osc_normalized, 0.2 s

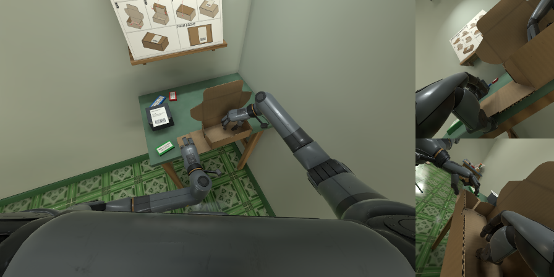R 572 -97 825, 1 23 -97, 6 97 23, 26, tips 17 26 124, 25 68 125, 6 68 124, -13 40 67. L 447 100 819, 62 27 -74, -67 -31 -67, 60, tips 17 -8 124, 27 -85 125, 6 -85 125, -13 -40 66. Base. Head 2 58. Camera 114 3 1446, 53 2 -85, 3 -100 0

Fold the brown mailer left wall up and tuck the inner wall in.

[0.000, 0.000, 0.000, 0.000, 0.000, 0.000, 0.24, 0.000, 0.000, 0.000, 0.000, 0.000, 0.000, 0.000, 0.000, 0.000, 0.000, 0.000, 0.000, -0.006, 0.017, 0.183, 0.000, 0.000, 0.000, -0.25, 0.000, 0.000, 0.000, 0.000, 0.000, 0.000, 0.000, 0.000, 0.000, 0.000, 0.000, 0.000, 0.000, 0.000, 0.000, 0.000, 0.000]
